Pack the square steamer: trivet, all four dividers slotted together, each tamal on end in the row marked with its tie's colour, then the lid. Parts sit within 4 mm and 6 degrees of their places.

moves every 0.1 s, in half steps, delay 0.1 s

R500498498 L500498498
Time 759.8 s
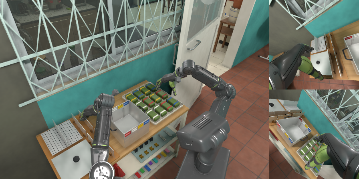C539 R544686477500600500413500549096t515488623i521606624m504606625r487607622l472604602e630678465 L445691422501600500586499450096t515512623i521394624m504394625r487393622l472396602e466677341

R500492498 L502494498
R501480496e500486500 L502482498e500484502
R501466496e500472502 L501466496e500466500
R500454498e500458500 L499452496e502456500
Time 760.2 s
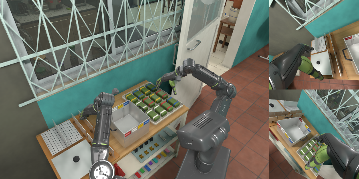C539 R544683477500600499413500549096t515488623i521606624m504606625r487607622l472604602e630677464 L445688422501600500586499450096t515512623i521394624m504394625r487393622l472396602e466676341

R500448498e500452498 L499448496e505454503
R500448498e500454498 L502450498e505454503
R501454496e500460500 L502456498e502458502
R501460496e500466502 L500460498e500462502
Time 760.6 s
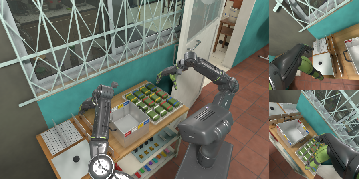C539 R544673477500600500413500549096t515488623i521606624m504606625r487607622l472604602e630666464 L445678422501600500586499450096t515512623i521394624m504394625r487393622l472396602e467666341

R500460498e500464502 L500460498e500462502
R500458498e500462502 L501458496e500460502
R501456496e500462500 L501456496e500458500
R501462496e501468504 L499462496e500462500
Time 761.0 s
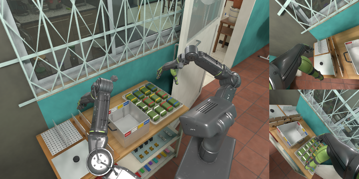C539 R544664477500600499413500549096t515488623i521606624m504606625r487607622l472604602e630657464 L445669422501600500586499450096t515512623i521394624m504394625r487393622l472396602e467657341

R501474496e499482506 L502474498e496472499
R500490498 L502490498
hold
hold
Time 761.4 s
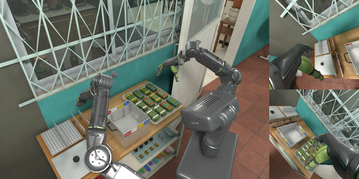C539 R544661477500600499413500549096t515488623i521606624m504606625r487607622l472604602e629653465 L445665422501600500586499450096t515512623i521394624m504394625r487393622l472396602e466651341

hold
hold
B500501498
B502503491
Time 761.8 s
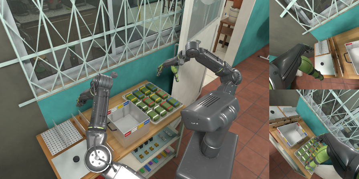C539 R544660477500600499413500549096t515488623i521606624m504606625r487607622l472604602e629653465 L445665422501600500586499450096t515512623i521394624m504394625r487393622l472396602e466651341

B504507480
R499496496 B507511469
B510515458
B512519448
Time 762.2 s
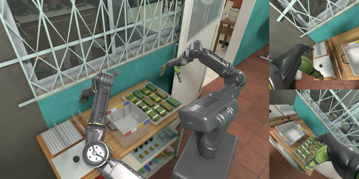C539 R550660477500600499417500555096t515488623i521606624m504606625r487607622l472604602e633652460 L447665429501600500583499444096t515512623i521394624m504394625r487393622l472396602e463651345

B514522439
B516524432
B518525427
B518526424
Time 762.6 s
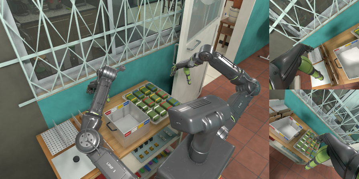C539 R564660473500600500429500570096t515488623i521606624m504606625r487607622l472604602e642652442 L454665445501600500571499429096t515512623i521394624m504394625r487393622l472396602e454651359

B518527423
B518527423
B518526424
B517524428
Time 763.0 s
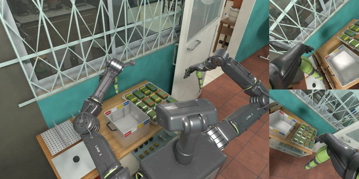C539 R580660466499600500447500585096t515488623i521606624m504606625r487607622l472604602e649653417 L467665464500600499552499415096t515512623i521394624m504394625r487393622l472396602e447651380

B516523434
B514521442
B512518450
B509514460
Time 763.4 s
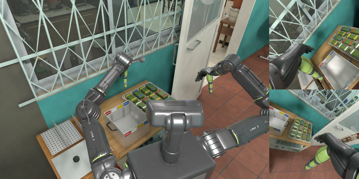C539 R592660457499600500464500593096t515488623i521606624m504606625r487607622l472604602e650653395 L480665477500600499535499406096t515512623i521394624m504394625r487393622l472396602e445651399

B506510470
B504506482
hold
hold
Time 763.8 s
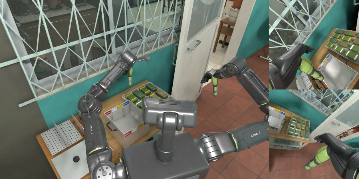C539 R596660453499600500472500596096t515488623i521606624m504606625r487607622l472604602e649653385 L487665482500600499527499404096t515512623i521394624m504394625r487393622l472396602e446651408

hold
hold
hold
hold
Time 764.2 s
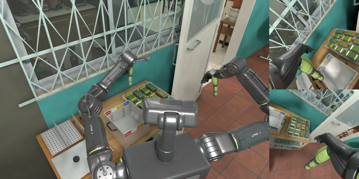C539 R596660453499600500472500596096t515488623i521606624m504606625r487607622l472604602e649653384 L486665482500600499528499404096t515512623i521394624m504394625r487393622l472396602e446651408

Lr500502501
Li501500500m501500500r500525500l501510505
Li502500500m502500500r501555484l504540505
Li502500500r502559458l507562483
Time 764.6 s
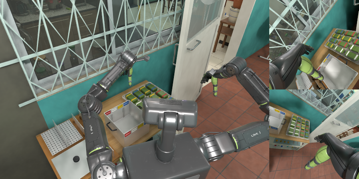C539 R596660453499600500472500596096t515488623i521606624m504606625r487607622l472604602e649653384 L486665482500600499528499404096t515512623i522395624m505394625r487410623l472402606e446651408

Lr502537446l506551456
Lr501512463l503523457
Lr501501485l500502474
Lr500499497l500500494
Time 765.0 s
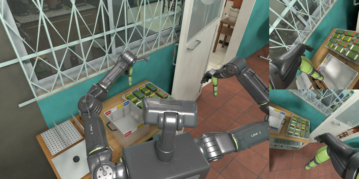C539 R596660453499600500472500596096t515488623i521606624m504606625r487607622l472604602e649653384 L486665482500600499527499404096t515512623i523394624m506394625r490460568l479462566e446651408

L495500497t500494501i501509501m500507500r500500498l500499496
L487506494500504502500t500488501i501515501m500512500r500500499
L470516490502508502500t500486501i500514500m500512500
L449530486503514504500t500487500i500511500m500512500
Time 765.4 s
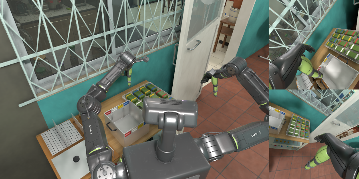C539 R596660453499600500472500596096t515488623i521606624m504606625r487607622l472604602e649653384 L485666481499600500525500403083t515503624i524407626m506403625r490460566l478461560e444652408

L431542482503520506500t500487500i500512500m500512500
L416550478503524508500t500487500i500513500m500512500
L409554475505526507500t500487500i500512500m500512500
L409556475505526507500t500489500i500512500m500512500
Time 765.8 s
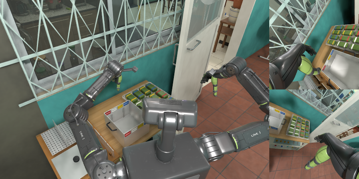C539 R596660453499600500472500596096t515488623i521606624m504606625r487607622l472604602e649653384 L469676478495600503510503401052t515487624i524422625m506418625r490460566l478461560e429661403

L409558475505526507500t500491500i500512500m500512500e420546439
L409558475503528508500t500491500i500505500m500512500
L409556475503528508500t500491500i500505500m500505500
L409556475505526507500t500497500i500503500m500505500
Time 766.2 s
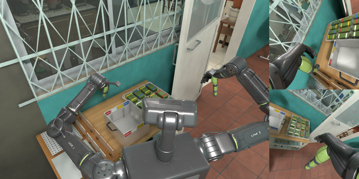C539 R596660453499600500472500596096t515488623i521606624m504606625r487607622l472604602e649653385 L449689473490599508490507401027t515475625i524433625m506433626r490460566l478461560e411671390

L407556476505526507500t500496500
L407556474503526508500t500497499i500502499m500503499
L407556474503526508500t501491498i499505499m500505498r500500498l501500498
L407558474505526507500t500498500i500501500m500502500r500500499l501500500
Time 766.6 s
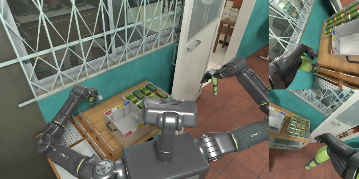C539 R596660453499600500472500596096t515488623i521606624m504606625r487607622l472604602e649653385 L430702468486598513470509405018t515470624i524437625m506436625r490460566l478461559e401680375

L407558476505526509500t500495499i500503500m500503500r500500498l501500499
L407558476505526509500t499503501i500497501m500498501r500500501l500500501
L409556475505526507500
L411554475503526508500e491512465
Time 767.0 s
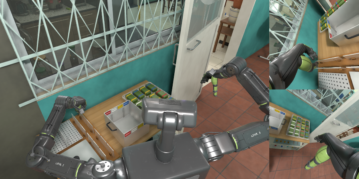C539 R596660453499600500472500596096t515488623i521606624m504606625r487607622l472604602e649653385 L410714463484597520451510413014t515467624i524438625m506438625r490460565l479461559e395686362

L415552477503526510500e494510475
L417552476503524510500e498512484
L422550478503524508500
L424548479503522508500
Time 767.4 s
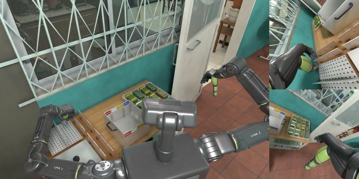C539 R596660453500600500472500596096t515488623i521606624m504606625r487607622l472604602e649653384 L391726458483595526436509424017t515469624i523436626m506437625r490460566l479461559e394689357

L426548481505522507500
L432544480503522508500
L441538483503518508500
L458526488503514506500
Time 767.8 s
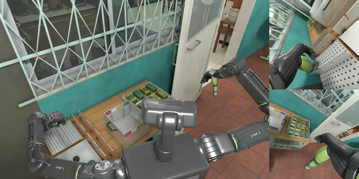C539 R596660453500600500472500596096t515488623i521606624m504606625r487607622l472604602e649653385 L376736454483593532424508435017t515469624i523436626m506437625r490460566l479461559e396692359

L474516492501508504500
L487506496
hold
hold
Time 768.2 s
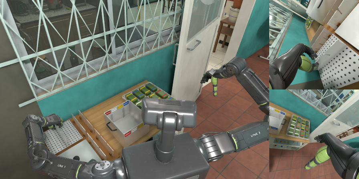C539 R596660453500600500472500596096t515488623i521606624m504606625r487607622l472604602e649653385 L371740453483593533421507439018t515469624i523436626m506437625r490460566l479461559e397693363

hold
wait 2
L500494498
hold
hold
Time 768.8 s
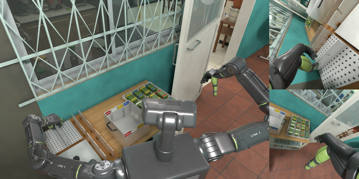C539 R596660453500600500472500596096t515488623i521606624m504606625r487607622l472604602e649653385 L370739453483593533421507439018t515469624i523436626m506437625r490460566l479461559e397693363

L502498498
hold
L502500498
L504504499502502500500
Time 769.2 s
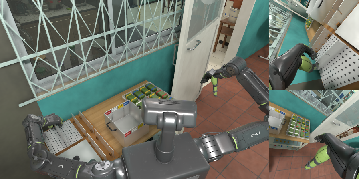C539 R596660453500600500472500596096t515488623i521606624m504606625r487607622l472604602e649653385 L371739453483593533421507439018t515469624i523436626m506437625r490460566l479461559e397693363

L506512501
L508522501502500500500
L506528501504500499500
L504528499
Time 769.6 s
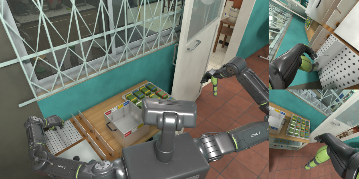C539 R596660453500600500472500596096t515488623i521606624m504606625r487607622l472604602e649653385 L372743454483592535421508440018t515469624i523436626m506437625r490460566l479461559e398695363

L504526499
L502518500
L500510500
hold
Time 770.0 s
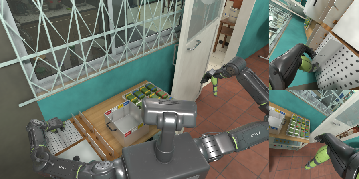C539 R596660453500600500472500596096t515488623i521606624m504606625r487607622l472604602e649653385 L372748454483592535420509440018t515469624i523436626m506437625r490460566l479461559e399698363

L502500498
Lt500499500i500502500m500501500
L500498498t500495500i500506500m500505500
Li500506500
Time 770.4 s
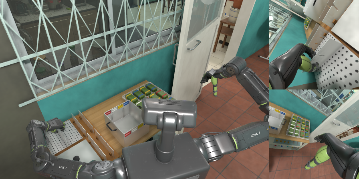C539 R596660453500600500472500596096t515488623i521606624m504606625r487607622l472604602e649653385 L372749454483592536421509440016t515469624i523437626m506437625r490460566l479461559e399698363

Lt500495500i500507500m500505500
Lt500496500i500507500m500505500
Lt500496500i500507499m500505500
Lt500496500i500505499m500505500
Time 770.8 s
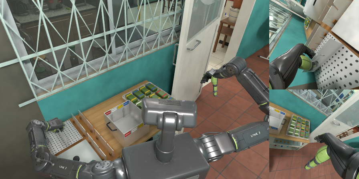C539 R596660453500600500472500596096t515488623i521606624m504606625r487607622l472604602e649653385 L372749454483592536420509440003t515463624i524445626m506444625r490460566l479461559e399698363

Li500502499m500505500
Lt501492497i499505498m500503498r500500499l500500499
Lt502485494i498509497m500505496r500500497l500500497
Lt502480491i497511496m500507495l501500497
Lt502481492r500500497
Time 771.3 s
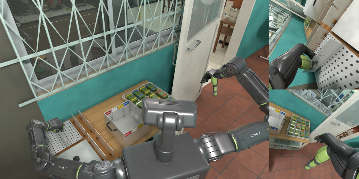C539 R596660453500600500472500596096t515488623i521606624m504606625r487607622l472604602e649653385 L372749454483592536421509440000t515461624i524447626m506447625r490460565l478461558e399698363

L500492500t502481492i496512495m499508496r500500497l501499498
L500486500i497512495l501500498
L502470500r500500497l500500498
L502452498l500500498
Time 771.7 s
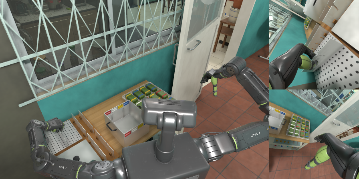C539 R596660453500600500472500596096t515488623i521606624m504606625r487607622l472604602e649653385 L372748454484592535420509440000t515460624i524448626m506447625r490460561l479460555e399698363

L502432498r500499497l500500498
L504414497e486464490
L514404502r500499498l500499498e486460488
L529404504e488464488
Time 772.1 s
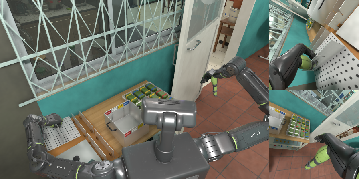C539 R596660453500600500472500596096t515488623i521606624m504606625r487607622l472604602e649653385 L372735454483592536420509440000t515460624i525449626m506447625r490459558l479460553e396693361

L546408507e490470489
L560410511r499499499l500499499
L571418513500500502500
L577426513
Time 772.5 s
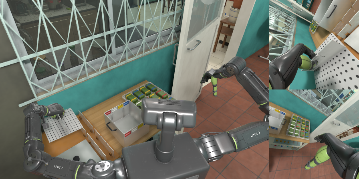C539 R596660453500600500472500596096t515488623i521606624m504606625r487607622l472604602e649653384 L381717456483592535420508440000t515460624i525449626m506447625r490459557l478459551e394686359

L585442513499500504500r500498499
L594460516497500505500
L600476519497500507500
L604488518497502507500e508490525
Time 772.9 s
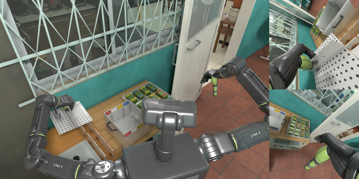C539 R596660453500600500472500596096t515488623i521606624m504606625r487607622l472604602e649653384 L399705459480592534420505440000t515460624i525449626m506447625r490457556l478458551e394683361

L608496520497502509500
L608496518497500509500
L608496518497500509500
L608496518497500509500
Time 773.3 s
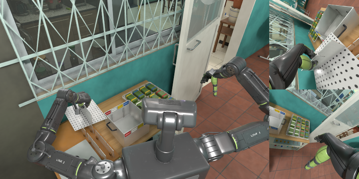C539 R596660453500600500472500596096t515488623i521606624m504606625r487607622l472604602e649653385 L422704464474592531420498440000t515460624i525449626m506447625r490457556l478458551e397682368

L608498518497500509500
L608496518497500509500
L606496518497502509500e544482566
L606496518497502509500
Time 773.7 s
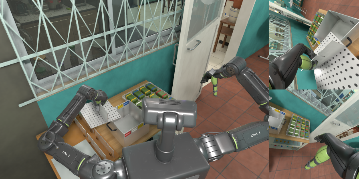C539 R596660453500600500472500596096t515488623i521606624m504606625r487607622l472604602e649653385 L445705468468590529421491440000t515460624i525449626m506447625r490457556l478458551e404681381

L599496515497500509500
L593496514497500507500t503481492
L574496511499500506500
L550496507499500504500
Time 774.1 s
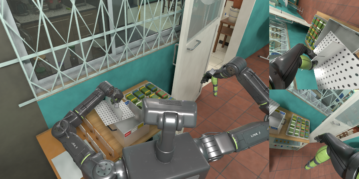C539 R596660453499600500472500596096t515488623i521606624m504606625r487607622l472604602e649653384 L467705472463589526421485441000t515461624i525449626m506447625r490457556l478458551e416678394

L524494500
L508496497
hold
hold
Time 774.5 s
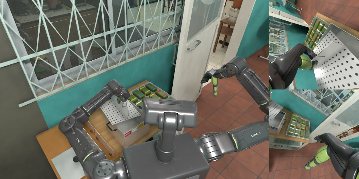C539 R596660453499600500472500596096t515488623i521606624m504606625r487607622l472604602e649653384 L474705474461589526421483441000t515461624i525449626m506447625r490457556l478458551e420677399

hold
L508498497502496500500
L516502498506494499500
L526506496506492499500
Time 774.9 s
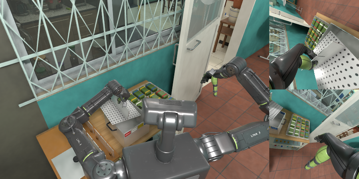C539 R596660453499600500472500596096t515488623i521606624m504606625r487607622l472604602e649653384 L474705474461588526422483440000t515461624i525449626m506447625r490457556l478458551e421677399

L530508495506490499500
L534508495506492499500
L532512495504494499500
L519522495
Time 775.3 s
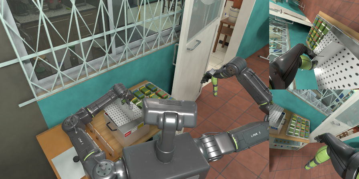C539 R596660453499600500472500596096t515488623i521606624m504606625r487607622l472604602e649653384 L481708474460588527426486434000t516461624i525449626m506447625r490457556l478458551e424679401

L509532495
L507528495
L511518494
L513512494
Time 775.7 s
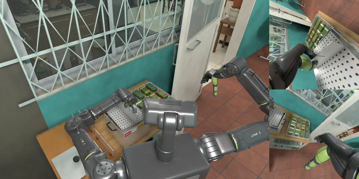C539 R596660453499600500472500596096t515488623i521606624m504606625r487607622l472604602e649653384 L484714473460588527427487433000t516461624i525449626m506447625r490457556l478458551e425682402

L514512496
L510516500
L504520501
L498524498503502495500
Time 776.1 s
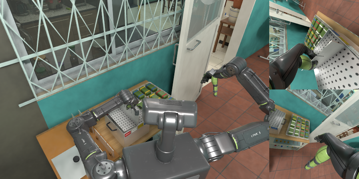C539 R596660453499600500472500596096t515488623i521606624m504606625r487607622l472604602e649653384 L487718473460587527427487433000t516461624i525449626m506447625r490457556l478458551e427684403

L491524497507502491500e481522483
L485520494510504484500e469526472
L483516493511504480500e462528465
L483514493511504480500e464528465
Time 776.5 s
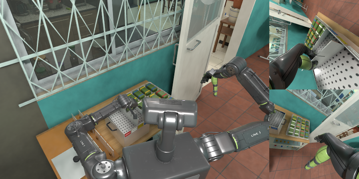C539 R596660453499600500472500596096t515488623i521606624m504606625r487607622l472604602e649653384 L486724473466589531425494434000t515461624i525449626m506447625r490457556l478458551e423689399

L485510492510504484500e471524468
L491502495507502491500e485512482
hold
hold
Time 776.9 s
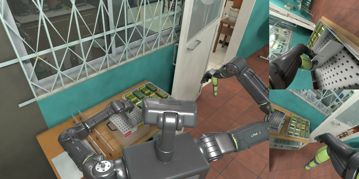C539 R596660453499600500472500596096t515488623i521606624m504606625r487607622l472604602e649653384 L483727473477590538424508436000t516461624i525449626m506447625r490457556l478458551e417694392

hold
L499502496500500498500
L499508496
L498510498t504480492i496512495
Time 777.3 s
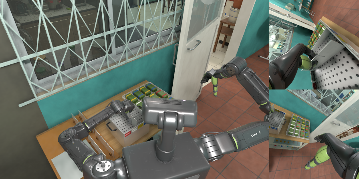C539 R596660453499600500472500596096t515488623i521606624m504606625r487607622l472604602e649653385 L484727473478590538424508436000t515461624i525449626m506447625r490457556l478458551e417694392

L500508498
L503504493500500500500
L505502491
L503504491
